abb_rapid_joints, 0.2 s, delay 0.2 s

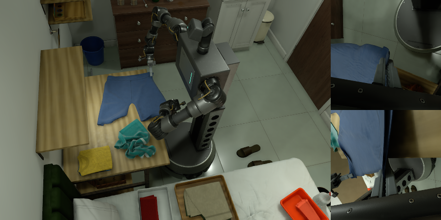R joints 20 78 -91 91 -8 35 -72, 224 -436 788, 12 73 -67, -13 -66 -74, 3. L joints 57 2 -125 115 -34 -46 -9, 182 -51 795, -7 -44 -90, 10 89 -44, 5. Torso joints 837. Base. Camera 634 982 2429, -21 -53 -82, -95 30 5
T_ROB_R: MoveAbsJ [20.3,78.3,-90.6,90.7,-8.0,34.8,-72.3], vmax, fine, tool0;
T_ROB_R: g_MoveTo 3.1;
T_ROB_L: MoveAbsJ [56.6,2.4,-125.0,114.6,-33.7,-46.4,-9.1], vmax, fine, tool0;
T_ROB_L: g_MoveTo 4.7;
Set_torso [837.0];
Set_base [0.0,0.0,0.0];

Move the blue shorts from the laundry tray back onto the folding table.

T_ROB_R: MoveAbsJ [19.9,78.3,-90.8,90.8,-7.5,34.7,-72.4], vmax, fine, tool0;
T_ROB_R: g_MoveTo 1.2;
T_ROB_L: MoveAbsJ [56.0,1.5,-125.3,114.7,-35.1,-47.6,-7.2], vmax, fine, tool0;
T_ROB_L: g_MoveTo 6.7;
Set_torso [838.0];
Set_base [-0.1,0.0,0.0];
